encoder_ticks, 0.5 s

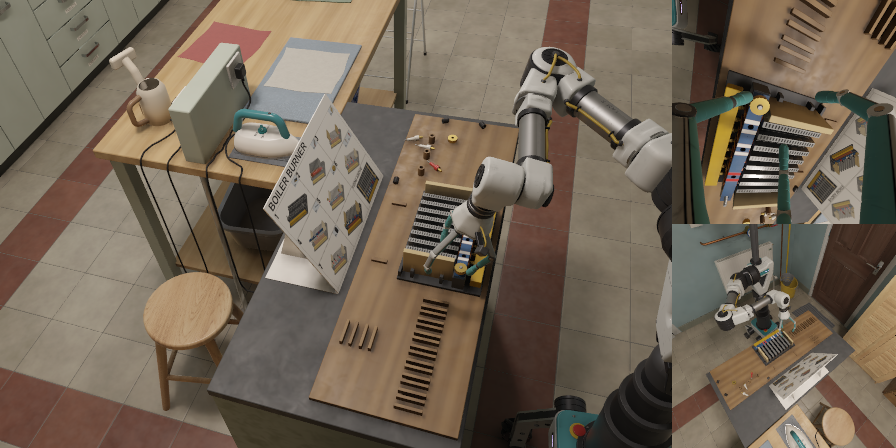R joints 107 50 -95 140 83 -91 104, 488 -146 106, 26 -7 -96, 93 -24 27, 96, tips 0 -55 199, 47 27 199, -47 27 200. Torso joints 303. Base. Camera 486 729 1202, 19 -64 -74, -98 -20 -7
3262,2616,961,3641,2989,1015,3235,96,0,-55,199,47,27,199,-47,27,200,303,0,0,2048

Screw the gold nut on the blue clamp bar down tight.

3260,2622,978,3614,3060,1022,3185,69,0,-39,199,34,20,199,-35,20,199,303,0,0,2048
